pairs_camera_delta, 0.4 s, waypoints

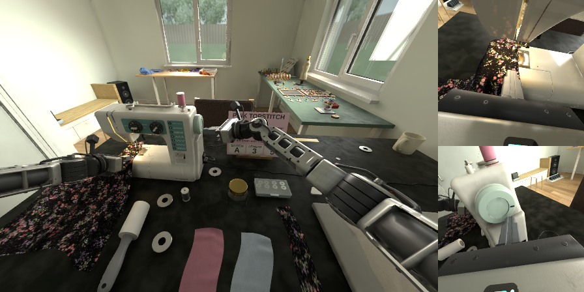R -49 -60 581, -87 -3 49, 43 -51 74, 0. L -387 51 609, 9 -8 99, 99 11 -8, 0. Base. Head 6 34. Camera 478, 0 -83 -56

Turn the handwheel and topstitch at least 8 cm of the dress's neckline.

R: position x=-3 y=-38 z=-7 rotation rx=-0.1 ry=+0.4 rz=-0.1 grip=+1 | L: position x=-2 y=-1 z=+3 rotation rx=-0.2 ry=+0.0 rz=+0.0 grip=+1 | base forward=+0 left=+0 turn_left=+0.0 | head pan=+0.0 tilt=-0.1
